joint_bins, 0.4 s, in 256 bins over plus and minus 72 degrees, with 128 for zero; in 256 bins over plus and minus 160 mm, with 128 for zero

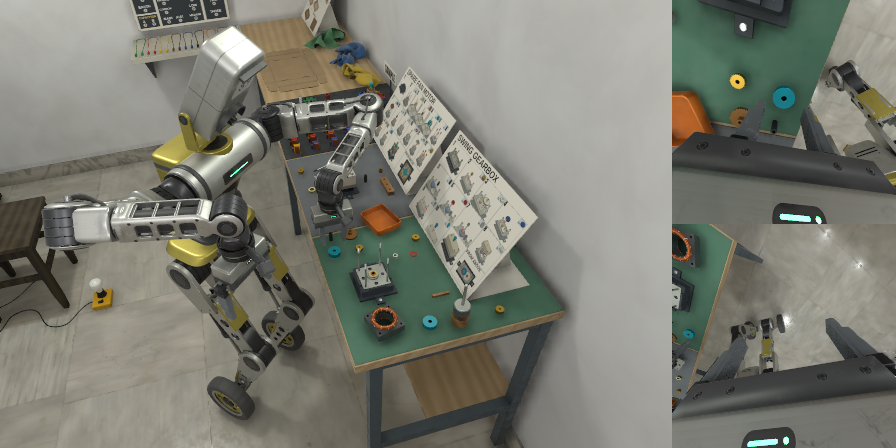R joints -19 127 34 105 -54 89 -147, 380 -309 293, 0 0 -100, 0 -100 0, 110. L joints 95 37 -105 126 -94 78 44, 323 108 66, 0 0 -100, -70 -71 0, 50. Torso joints 389. Base. Camera 890 -758 1055, -40 63 -67, 86 50 -5

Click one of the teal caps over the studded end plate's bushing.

128 128 128 128 128 128 128 255 122 127 124 126 120 125 129 116 128 128 128 128
